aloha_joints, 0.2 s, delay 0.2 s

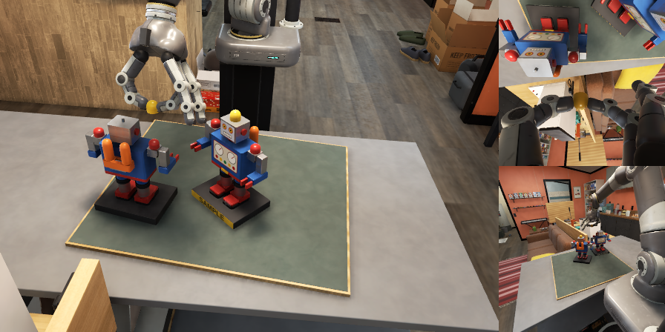R joints 30 29 22 84 -25 49 -94, 761 -169 324, 45 -7 -89, 24 97 5, 20, tips 0 -25 158, 30 96 175, 0 18 160, -30 96 176. Torso joints 788. Base. Camera 1499 43 752, -80 -1 -60, -4 100 5
[0.528, 0.510, 0.386, 1.463, -0.441, 0.855, -1.647, 0.13, 0.000, -0.025, 0.158, 0.030, 0.096, 0.175, 0.000, 0.018, 0.160, -0.030, 0.096, 0.176, 0.788, 0.000, 0.000, 0.000]

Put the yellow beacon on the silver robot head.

[0.657, 0.510, 0.383, 1.543, -0.382, 0.758, -1.708, 0.03, 0.000, -0.022, 0.157, 0.030, 0.108, 0.170, 0.000, 0.014, 0.158, -0.030, 0.107, 0.170, 0.788, 0.000, 0.000, 0.000]
